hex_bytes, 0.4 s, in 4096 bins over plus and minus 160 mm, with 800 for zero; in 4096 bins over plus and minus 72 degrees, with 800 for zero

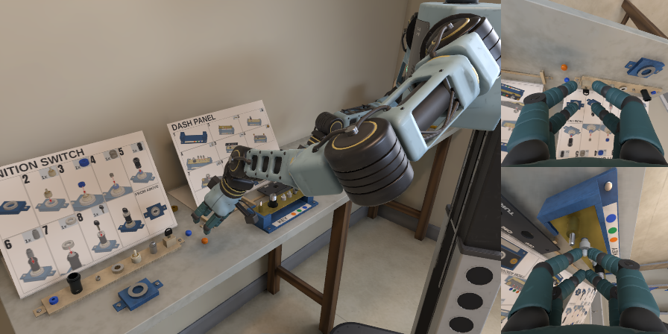R 139 554 1018, -50 84 -22, 40 0 -92, 5, tips 18 -10 130, 19 11 130, -19 7 131, -19 -4 131. L -102 502 730, -46 84 29, -54 0 -84, 19, tips 19 18 131, 19 -18 131, -19 -17 131, -19 18 131. Base. Camera 1454, 0 44 90, 100 -1 0

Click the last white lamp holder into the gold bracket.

82A80282F800800800FFF80680D7FC8008008008007F18018008117FA800800800800800800D38800800800800800800800800800800800800800800800
